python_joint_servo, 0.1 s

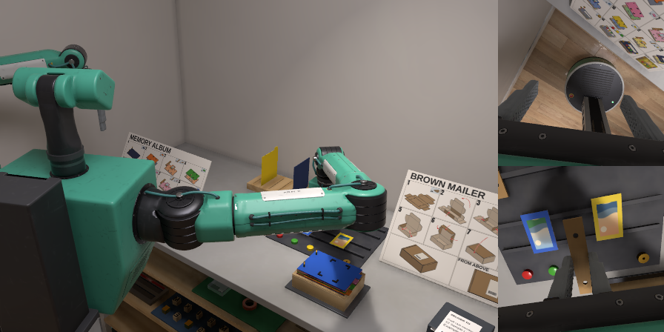R joints 102 77 -110 95 -88 81 42, 541 -546 108, 1 0 -100, -42 -91 0, 21. L joints 134 48 -104 114 -56 97 -116, 454 211 394, 0 0 -100, 0 -100 0, 110. Torso joints 596. Base. Camera -703 -574 893, 87 20 -44, 22 -98 0
right.servo_j([1.788, 1.338, -1.927, 1.653, -1.539, 1.410, 0.739])
right.gripper.move(0.021)
left.servo_j([2.345, 0.839, -1.813, 1.984, -0.969, 1.687, -2.023])
left.gripper.move(0.110)
torso.move(0.596)
base.move(0.000, 0.000, 0.000)

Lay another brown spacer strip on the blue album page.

right.servo_j([1.810, 1.472, -1.898, 1.808, -1.569, 1.473, 0.767])
right.gripper.move(0.012)
left.servo_j([2.345, 0.838, -1.814, 1.984, -0.970, 1.687, -2.023])
